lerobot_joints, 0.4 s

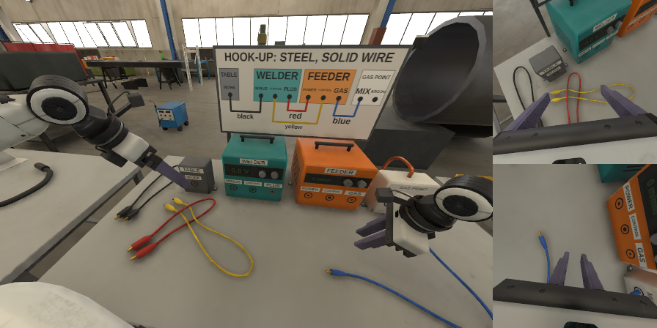R joints 100 41 -111 98 94 -57 -29, 533 -145 85, 21 24 -95, 98 -12 19, 29. L joints 98 100 -75 129 93 -82 22, 389 399 237, 47 -7 -88, -15 -99 0, 128. Torso joints 361. Base. Head 26 35. Camera 150 38 528, 74 36 -57, 43 -90 0
{"right_j1.pos": 100.5, "right_j2.pos": 41.2, "right_j3.pos": -110.6, "right_j4.pos": 97.7, "right_j5.pos": 93.9, "right_j6.pos": -57.1, "right_j7.pos": -29.4, "right_grip.pos": 23, "left_j1.pos": 97.7, "left_j2.pos": 99.9, "left_j3.pos": -74.9, "left_j4.pos": 129.4, "left_j5.pos": 93.1, "left_j6.pos": -81.8, "left_j7.pos": 21.9, "left_grip.pos": 100, "t1.pos": 361.3, "forward.pos": 0.0, "left.pos": 0.0, "turn_left.pos": 0.0, "pan.pos": 25.6, "tilt.pos": 34.5}

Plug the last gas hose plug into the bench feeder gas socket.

{"right_j1.pos": 99.0, "right_j2.pos": 35.6, "right_j3.pos": -108.6, "right_j4.pos": 98.2, "right_j5.pos": 104.3, "right_j6.pos": -65.3, "right_j7.pos": -49.1, "right_grip.pos": 23, "left_j1.pos": 97.8, "left_j2.pos": 99.8, "left_j3.pos": -74.8, "left_j4.pos": 129.3, "left_j5.pos": 93.2, "left_j6.pos": -82.0, "left_j7.pos": 21.9, "left_grip.pos": 100, "t1.pos": 360.0, "forward.pos": 0.1, "left.pos": 0.0, "turn_left.pos": 0.0, "pan.pos": 25.6, "tilt.pos": 34.5}
